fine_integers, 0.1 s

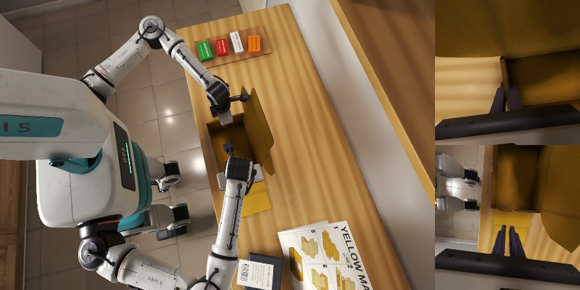R 462 -146 984, 3 2 -100, 100 -5 3, 10. L 489 136 888, 8 1 -100, 1 -100 -1, 9. Base. Camera 410 -283 1852, 1 33 -94, 96 -26 -8
46236,-14614,98355,22659,21609,520,1008,48881,13569,88830,-31299,-144,-1206,863,0,0,0

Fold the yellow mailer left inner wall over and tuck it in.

46327,-16903,97756,24274,19757,371,40,48968,13623,88131,-31253,-184,-1120,0,-6,13,2
